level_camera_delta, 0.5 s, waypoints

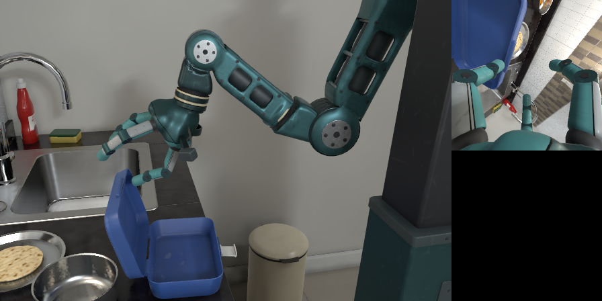R -184 289 672, -82 56 -8, -57 -82 3, 87, tips 0 -52 153, 45 26 153, -45 26 153. Camera 525, 1 38 93, 100 -2 0

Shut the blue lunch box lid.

R512529497509491493501i500500500m500500500
